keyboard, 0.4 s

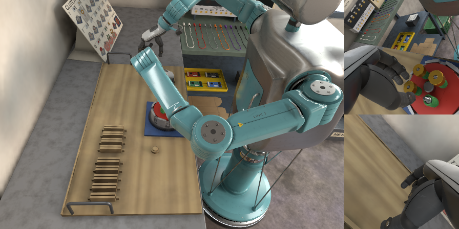R -52 582 931, 0 100 0, -99 0 -15, 49, tips 15 3 124, 15 90 125, 6 44 75. L 15 580 656, -2 100 0, -45 -1 -89, 25, tips 15 -27 124, 24 -67 125, 6 -67 125. Base. Camera 1552, 6 72 69, 100 -8 0

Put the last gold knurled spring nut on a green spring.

R> d32 f11 s31 q15 x25 thumb 0 14 0 index 0 -12 0 L> a7 r19 s38 q16
